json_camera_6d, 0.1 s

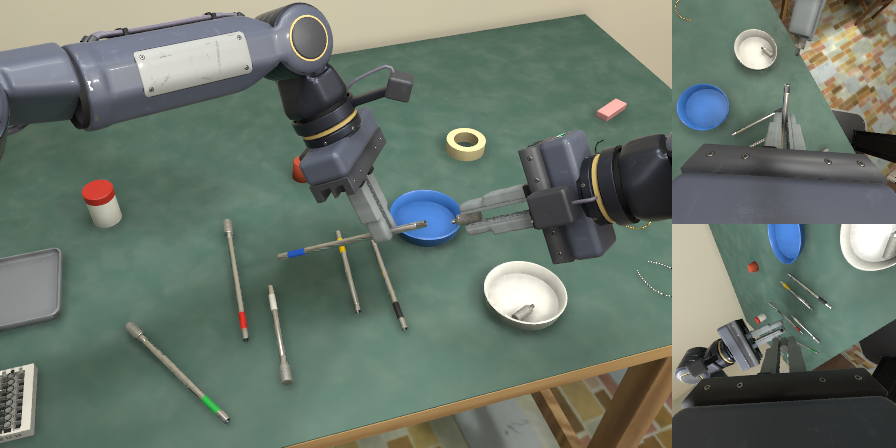R 144 -8 674, -73 18 66, 32 94 10, 11. L 51 3 738, 44 81 40, -34 56 -76, 7. Camera 655, -2 -71 -70
{"right": {"position": [0.144, -0.008, 0.674], "rotation": [0.607, -0.290, 0.740, 0.325, 0.940, 0.103], "gripper": 0.011}, "left": {"position": [0.051, 0.003, 0.738], "rotation": [0.834, -0.198, -0.515, -0.337, 0.557, -0.759], "gripper": 0.007}}

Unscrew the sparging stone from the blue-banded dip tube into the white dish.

{"right": {"position": [0.162, -0.007, 0.674], "rotation": [0.797, 0.075, 0.600, 0.087, 0.968, -0.237], "gripper": 0.000}, "left": {"position": [0.035, 0.005, 0.749], "rotation": [0.920, -0.306, -0.245, -0.061, 0.505, -0.861], "gripper": 0.000}}
